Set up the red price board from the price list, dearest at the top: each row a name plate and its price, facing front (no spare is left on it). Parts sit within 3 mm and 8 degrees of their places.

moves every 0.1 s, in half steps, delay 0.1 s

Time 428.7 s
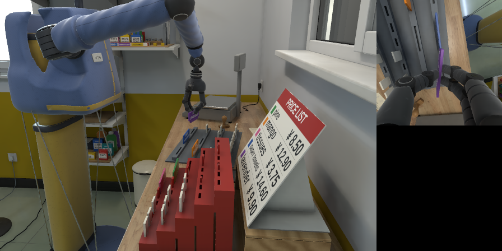C518 R505606653495600504412493546000t500489676i515512677m485511678e486479553

R499472431498536501500
R499478434498538501500
R497482435498538501500e467498431
R496484438500536500500e465498432
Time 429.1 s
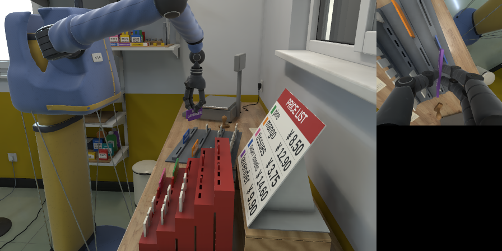C518 R505600637495600505428493569000t500489676i515512677m485511678e479478536

R496486438500536500500e465502435
R494488439498538501500e466506437
R495492440498536501500e466508441
R495492443498536501500e465506444
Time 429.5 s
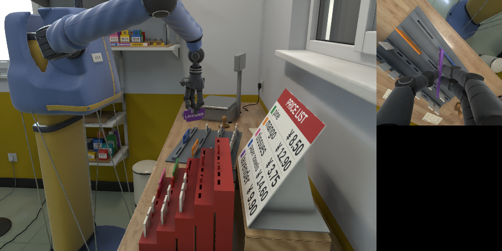C518 R505597623497600507450493586000t500489676i515512677m485511678e471478522

R494494441498536501500e463506445
R494494441498538501500
R492496442500538500500
R491496445500536500500
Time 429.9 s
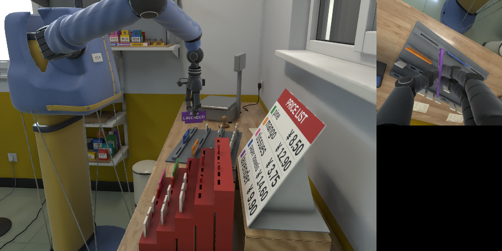C518 R504596609498600507476493597000t500489676i515512677m485511678e463478510

R493496444500536500500
R494496446498536501500e460508451
R494496446498536501500e460506454
R493496444497536499500e458506455
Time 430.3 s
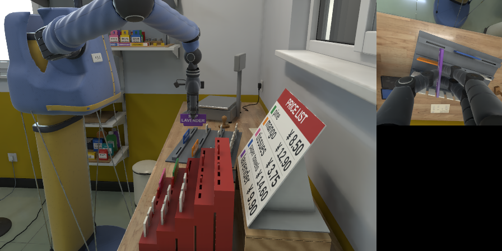C518 R503596596500600507503493600000t500489676i515512677m485511678e455481499

R493498444498536501500e456504456
R493496444500538500500e454484464
R493494444500538500500e451472468
R493494444498536501500
